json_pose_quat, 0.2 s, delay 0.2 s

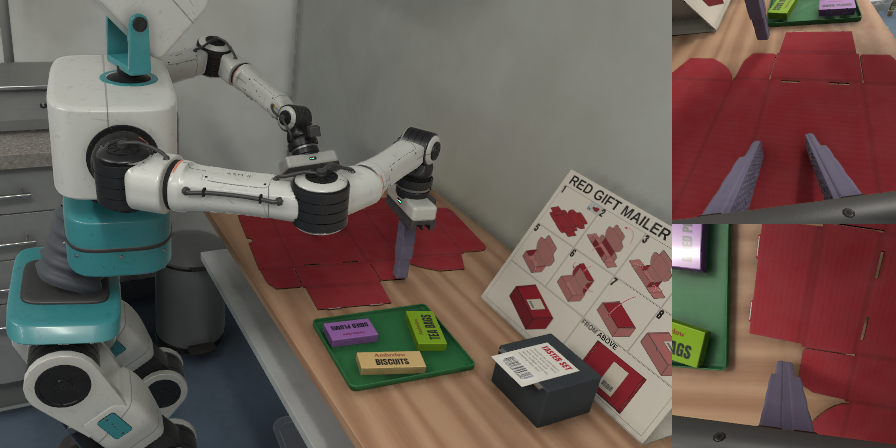R 563 -210 37, 0 -4 -100, 0 100 -4, 0. L 484 22 20, 18 -66 -73, -96 -26 0, 57. Base. Camera 14 -1312 748, 31 84 -45, 95 -29 10
{"right": {"position": [0.563, -0.210, 0.037], "rotation": [0.001, 0.001, -1.000, 0.018], "gripper": 0.000}, "left": {"position": [0.484, 0.022, 0.020], "rotation": [0.221, 0.739, -0.566, 0.293], "gripper": 0.057}, "base": [0.000, 0.000, 0.000]}

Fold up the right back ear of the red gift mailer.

{"right": {"position": [0.565, -0.209, 0.027], "rotation": [0.000, 0.001, -1.000, 0.018]}, "left": {"position": [0.484, 0.024, 0.001], "rotation": [0.217, 0.742, -0.567, 0.286], "gripper": 0.056}}
